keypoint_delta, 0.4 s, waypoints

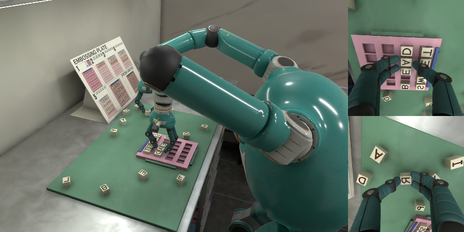R -83 592 1052, 0 100 0, 100 0 3, 19, tips 0 -19 145, 12 17 147, -12 17 147. L -13 585 780, 0 100 0, -94 0 33, 26, tips 0 22 145, 12 -21 146, -12 -21 147. Base. Camera 635, 3 51 86, 100 -6 0

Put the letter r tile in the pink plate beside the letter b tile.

R510470460515500500485500500t500510497i500491497m500491497 L491475479502500500494500504t500500500i500500500m500500500 B499500500
